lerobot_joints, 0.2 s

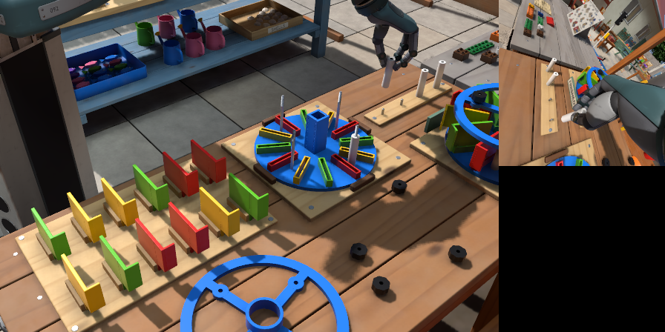R joints -28 62 68 12 0, 699 351 141, 1 1 -100, 89 46 1, 5, tips 16 34 124, 21 52 124, 4 57 126. Torso joints 724. Base. Camera 952 -660 680, -39 66 -64, 86 51 0
{"j1.pos": -27.6, "j2.pos": 61.8, "j3.pos": 68.1, "j4.pos": 12.5, "j5.pos": 0.1, "grip.pos": 6, "thumb_x.pos": 15.7, "thumb_y.pos": 34.3, "thumb_z.pos": 123.7, "index_x.pos": 21.4, "index_y.pos": 52.2, "index_z.pos": 124.4, "middle_x.pos": 4.3, "middle_y.pos": 57.1, "middle_z.pos": 125.5, "t1.pos": 723.9, "forward.pos": 0.0, "left.pos": 0.0, "turn_left.pos": 0.0}

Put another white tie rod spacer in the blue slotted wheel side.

{"j1.pos": -24.6, "j2.pos": 54.9, "j3.pos": 76.1, "j4.pos": 11.9, "j5.pos": -0.1, "grip.pos": 0, "thumb_x.pos": 15.7, "thumb_y.pos": 45.4, "thumb_z.pos": 120.7, "index_x.pos": 20.6, "index_y.pos": 47.0, "index_z.pos": 122.5, "middle_x.pos": 4.5, "middle_y.pos": 51.6, "middle_z.pos": 123.0, "t1.pos": 723.7, "forward.pos": 0.1, "left.pos": 0.0, "turn_left.pos": 0.0}
